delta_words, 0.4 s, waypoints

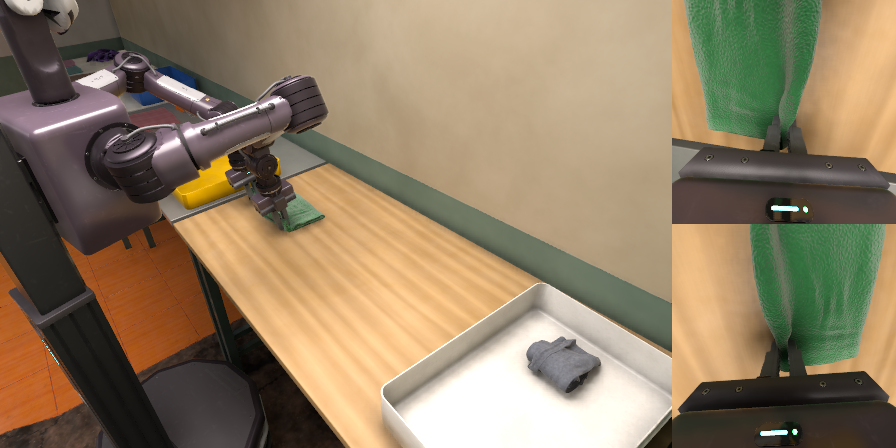R -198 688 1019, 13 99 9, 81 -16 56, 11. L -304 687 1174, 13 99 8, -81 16 -56, 9. Base. Camera 708, -4 57 82, 100 6 0

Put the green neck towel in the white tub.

R up 40 tipaway 0 close 6 L up 40 tipleft 1 close 5 B500500500
